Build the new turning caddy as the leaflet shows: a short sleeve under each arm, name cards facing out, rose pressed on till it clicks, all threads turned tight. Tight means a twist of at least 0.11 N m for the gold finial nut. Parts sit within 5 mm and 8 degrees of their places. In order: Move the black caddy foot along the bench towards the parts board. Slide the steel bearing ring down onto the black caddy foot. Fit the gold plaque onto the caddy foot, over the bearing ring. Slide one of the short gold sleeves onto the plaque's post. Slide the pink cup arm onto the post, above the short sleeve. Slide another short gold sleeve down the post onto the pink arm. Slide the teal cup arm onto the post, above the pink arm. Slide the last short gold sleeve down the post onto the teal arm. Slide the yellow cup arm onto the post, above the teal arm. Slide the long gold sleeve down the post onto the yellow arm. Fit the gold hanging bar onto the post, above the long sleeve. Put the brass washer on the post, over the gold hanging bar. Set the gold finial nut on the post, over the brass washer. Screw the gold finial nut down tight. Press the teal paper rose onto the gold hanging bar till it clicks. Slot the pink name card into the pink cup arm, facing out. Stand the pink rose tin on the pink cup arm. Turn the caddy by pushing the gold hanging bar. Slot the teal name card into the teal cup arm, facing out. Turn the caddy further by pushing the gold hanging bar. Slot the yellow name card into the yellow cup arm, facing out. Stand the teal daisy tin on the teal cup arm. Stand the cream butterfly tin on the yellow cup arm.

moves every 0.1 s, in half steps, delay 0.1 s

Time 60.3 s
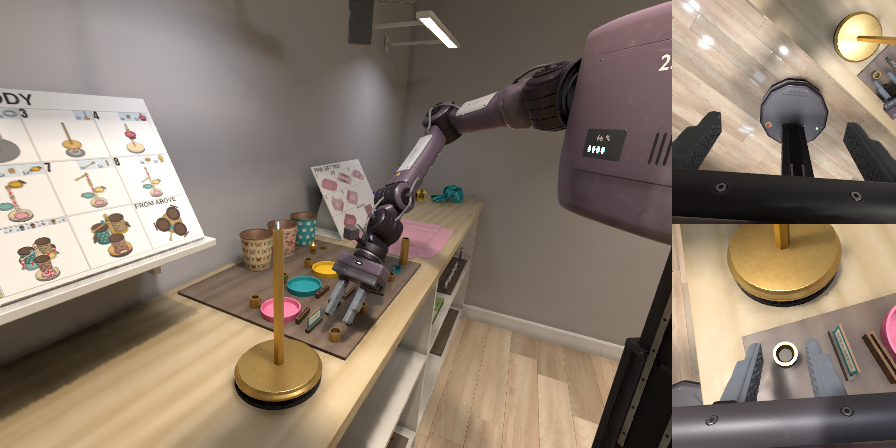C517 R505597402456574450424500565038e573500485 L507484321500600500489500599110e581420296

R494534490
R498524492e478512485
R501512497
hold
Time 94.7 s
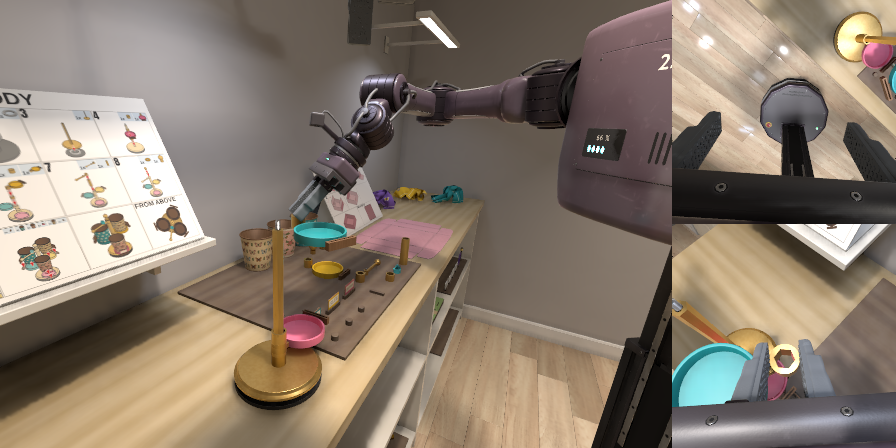C517 R484542401436574479468500595026e564489482 L507484321500600500489500599110e581420296

R520448435500512500500e427462439
R516462449500510500500e444450445
R511474468500506500500e465462460
R509484483499504498500e482480478
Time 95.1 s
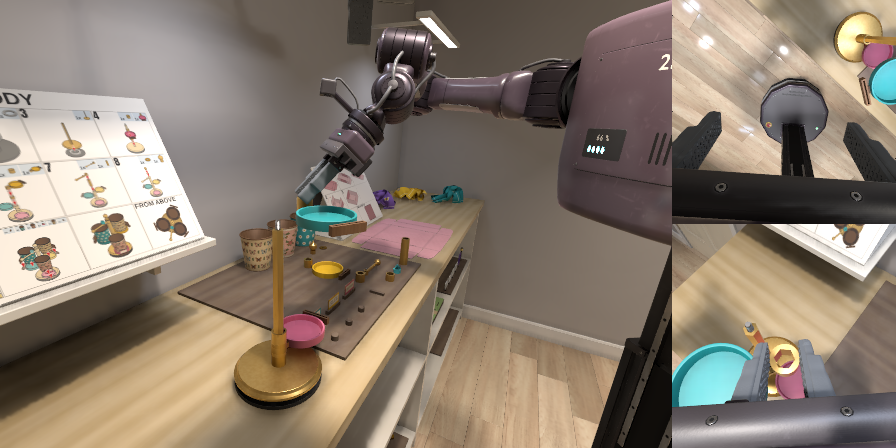C517 R488531387434574485477500597026e549481469 L507484321500600500489500599110e581420296

hold
hold
hold
hold
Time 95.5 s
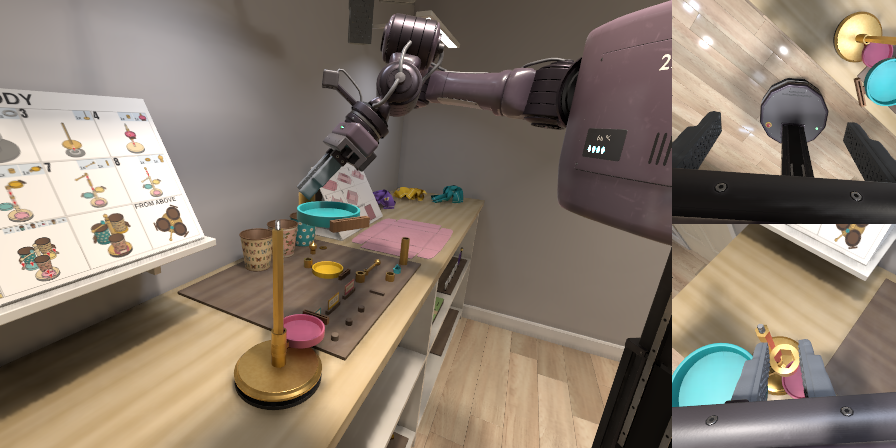C517 R489529385435574486479500598026e547479466 L507484321500600500489500599110e581420296

hold
R497498490
R487500482e488490484
R477502472500498500500e483480475
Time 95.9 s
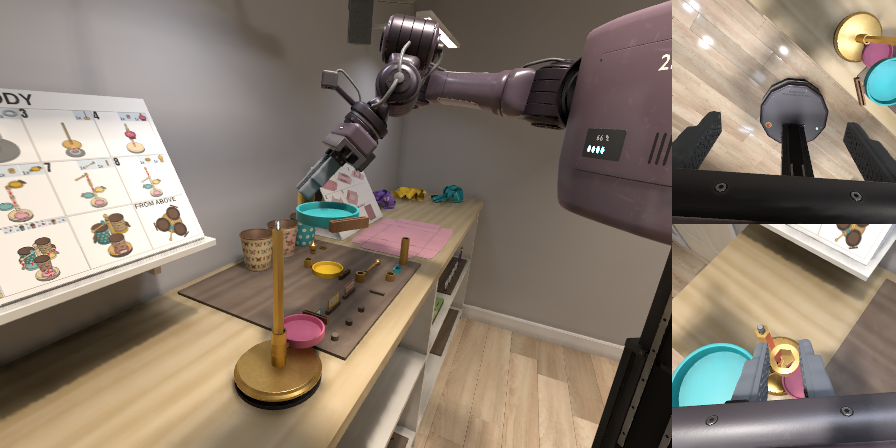C517 R488529384435574486479500598026e546479466 L507484321500600500489500599110e581420296

R466500466e478478466
R466500466e480476465
R473504470500498500500
R486514480
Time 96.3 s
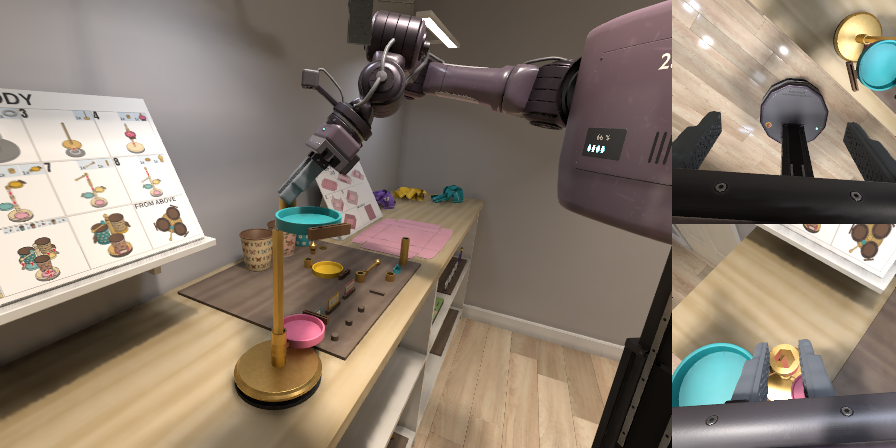C517 R481530378435575486478500598026e542473459 L507484321500600500489500599110e581420296

R499524494
R503524501
R503520501
R503516501
